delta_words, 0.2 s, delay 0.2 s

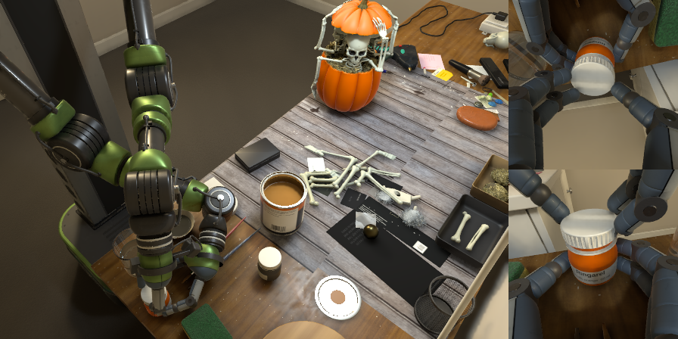R -199 778 336, -72 24 -65, -67 0 74, 44, tips 0 -31 145, 12 30 147, -12 31 146. L -208 726 328, -26 96 -5, 39 6 -92, 39, tips 0 29 145, 12 -32 147, -12 -22 145. Camera 801, 0 75 67, 100 0 0

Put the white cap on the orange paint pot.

R right 0 tipaway 0 close 15t500525492i500479494m500479495 L right 0 ccw 1 open 10t500505500i500496500m500495500
